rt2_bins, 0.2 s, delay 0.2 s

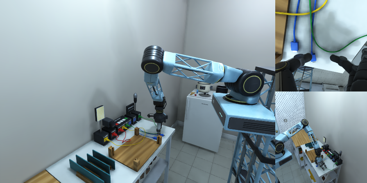R 517 -217 34, -4 -10 -99, 3 -99 10, 54, tips 0 -40 163, 30 124 157, 0 38 165, -30 125 157. Camera 382 921 710, 27 -92 -28, -96 -29 1

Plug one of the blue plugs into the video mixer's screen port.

0 125 132 128 128 145 133 203 128 130 128 128 128 128 128 127 128 128 128 128
